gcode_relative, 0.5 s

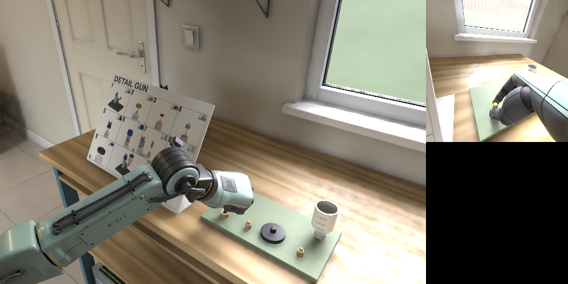R 539 -48 61, 29 37 -89, 83 -56 3, 0, tips 19 42 149, 22 68 150, 8 52 77, -13 50 69. Camera 85 -442 565, 62 61 -49, 71 -71 2

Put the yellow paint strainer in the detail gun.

G91 G1 X45.9 Y16.1 Z101.1 A-5.7 B-8.2 C4.3 S0.0
M100 (middle) 0.1 1.1 -1.3
M100 (ring) 0.0 1.0 -1.5
